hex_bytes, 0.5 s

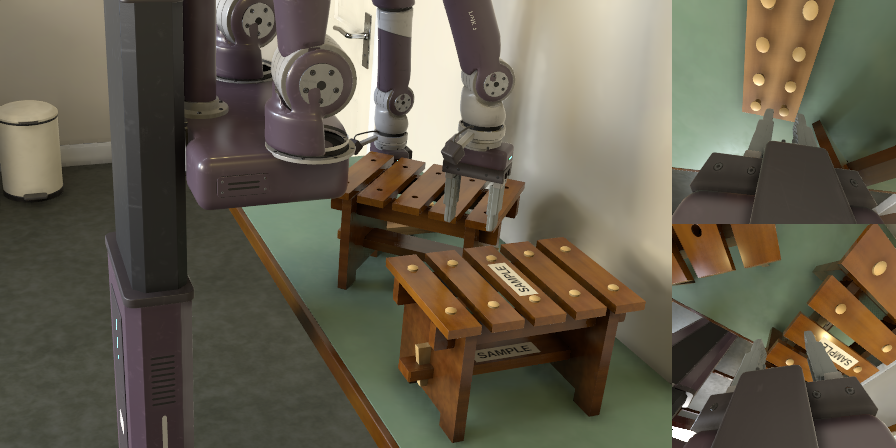R 240 590 1325, 0 100 1, 91 0 -42, 56. L 140 770 1792, -1 100 0, 33 0 -94, 30. Base. Camera 842, 2 42 91, 100 -5 0

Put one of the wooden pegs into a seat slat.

8008008008008008006647FB80984180080C800ADE800800800
